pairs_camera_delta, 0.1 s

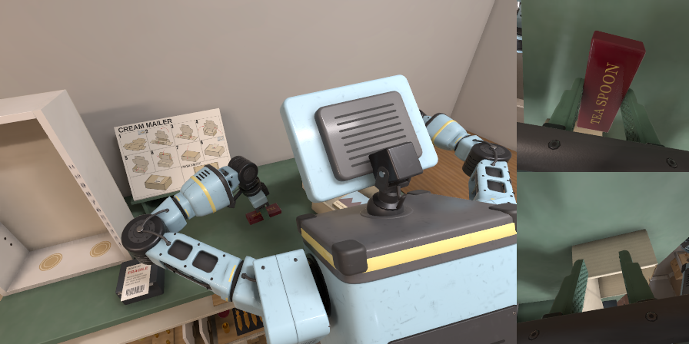R 561 -35 1074, -45 86 22, 52 46 -72, 36. L 17 142 872, 30 71 63, -40 -51 76, 41. Base. Camera 753, -8 -81 -58

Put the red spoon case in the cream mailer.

R: position x=+0 y=+0 z=+0 | L: position x=+52 y=+3 z=-13 rotation rx=+0.1 ry=-0.5 rz=-1.0 grip=-8 | base forward=+0 left=+0 turn_left=+0.0
